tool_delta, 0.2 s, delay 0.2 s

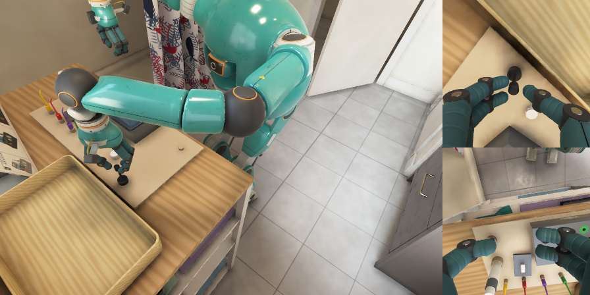R -336 447 793, 0 100 0, 71 0 -71, 44, tips 0 -32 129, 12 30 130, -12 30 131. L -249 526 384, 0 100 0, -100 0 -2, 17, tips 0 17 144, 12 -17 145, -12 -18 145. Base. Camera 1451, 3 76 65, 100 -4 0

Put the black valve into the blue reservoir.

R500500500500500500499t500501500i500500500m500500500 L499500503500500500486t500494499i500506500m500506500 B500500500
